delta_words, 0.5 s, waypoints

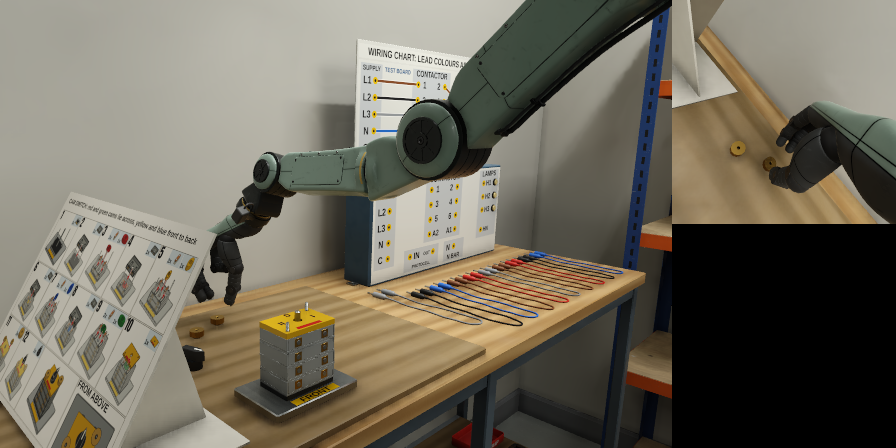R -217 326 986, 0 100 0, -90 0 44, 36, tips 20 29 149, 31 83 150, 8 84 150, -13 49 79. Base. Camera 399, 0 19 98, 100 -2 0

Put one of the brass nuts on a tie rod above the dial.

R down 44 close 1t500500500i500500501m500500500r500500499 B500500500
